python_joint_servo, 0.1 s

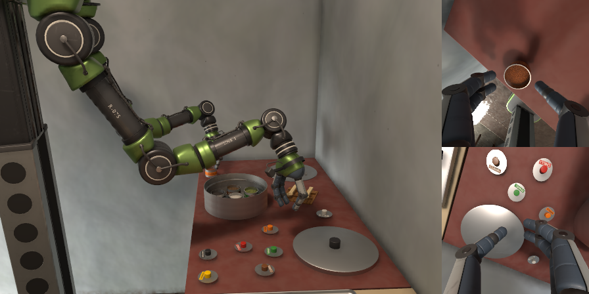R joints 0 23 86 -36 -91 -118, 629 -283 953, 1 0 -100, -38 92 0, 27, tips 0 -23 145, 12 22 147, -12 21 147. L joints 21 16 83 30 -97 97, 545 368 867, -7 16 -99, 40 -90 -17, 64, tips 0 42 145, 12 -40 147, -12 -40 147. Torso joints 691. Base. Camera 196 -1204 1448, 23 92 -30, 97 -26 -3
right.servo_j([-0.005, 0.399, 1.501, -0.635, -1.582, -2.065])
right.gripper.move(0.027)
right.move_thumb(0.000, -0.023, 0.145)
right.move_index(0.012, 0.022, 0.147)
right.move_middle(-0.012, 0.021, 0.147)
left.servo_j([0.372, 0.276, 1.456, 0.529, -1.684, 1.691])
left.gripper.move(0.064)
left.move_thumb(0.000, 0.042, 0.145)
left.move_index(0.012, -0.040, 0.147)
left.move_middle(-0.012, -0.040, 0.147)
torso.move(0.691)
base.move(0.000, 0.000, 0.000)

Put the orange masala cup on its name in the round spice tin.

right.move_thumb(0.000, -0.023, 0.146)
left.servo_j([0.372, 0.278, 1.434, 0.528, -1.668, 1.681])
left.gripper.move(0.063)
left.move_thumb(0.000, 0.039, 0.145)
left.move_index(0.012, -0.038, 0.147)
left.move_middle(-0.012, -0.038, 0.147)
